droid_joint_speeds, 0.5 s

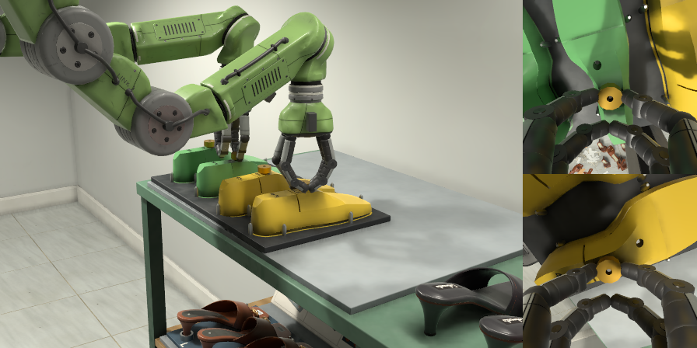R joints -2 25 8 82 105 161 132, 561 -198 106, -3 -6 -100, 92 -40 0, 20, tips 18 -19 146, 18 17 147, -18 7 143, -18 -7 143. L joints -16 10 67 19 136 124 -135, 555 61 106, -7 2 -100, -30 -95 0, 20, tips 18 18 146, 18 -18 146, -18 -6 142, -18 6 142. Torso joints 804. Base. Camera -124 -1114 474, 52 80 -29, 84 -54 0

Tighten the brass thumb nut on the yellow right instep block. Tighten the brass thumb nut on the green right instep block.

[0.00, -0.02, 0.04, -0.02, 0.09, -0.12, -0.36, 0.80, 0.000, -0.022, 0.005, 0.002, 0.033, 0.009, 0.000, 0.010, 0.002, 0.000, -0.010, 0.002, 0.00, 0.02, -0.08, 0.10, 0.00, 0.06, 0.43, 0.80, 0.000, 0.026, 0.008, 0.000, -0.037, 0.013, 0.000, -0.015, 0.005, 0.000, 0.014, 0.004, 0.000, 0.000, 0.000, 0.000]
